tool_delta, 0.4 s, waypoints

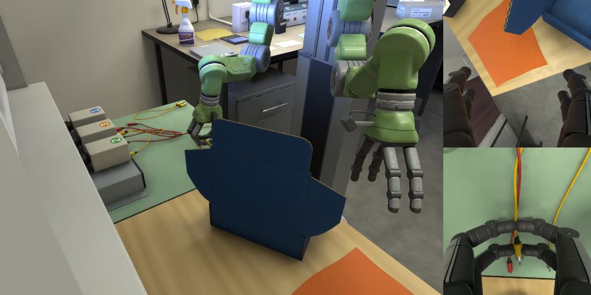R -71 580 900, -15 99 -3, 89 14 44, 0, tips 19 -7 130, 18 4 131, -18 12 128, -18 -10 129. L 290 400 451, -4 94 -34, -3 34 94, 126, tips 18 74 147, 18 -74 147, -18 -74 147, -18 74 147. Base. Camera 619, -1 55 83, 100 2 0

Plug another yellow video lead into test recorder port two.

R520447498518500579501t500518485i500472474m500474481r500526480 L500500500500500500500
